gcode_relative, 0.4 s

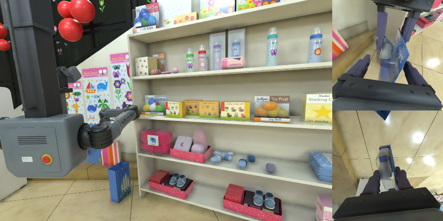R 490 41 475, -20 40 -90, -91 -42 2, 44. L 471 86 452, 32 -73 -61, -91 -41 0, 93. Base. Camera -754 -651 937, 98 10 -15, 9 -99 -5

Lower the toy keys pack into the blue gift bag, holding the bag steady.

T1 G91 G1 X0.0 Y0.0 Z0.0 A0.0 B0.0 C0.0 S37.3
T2 G91 G1 X-13.1 Y28.3 Z23.5 A0.0 B-0.1 C0.3 S93.4
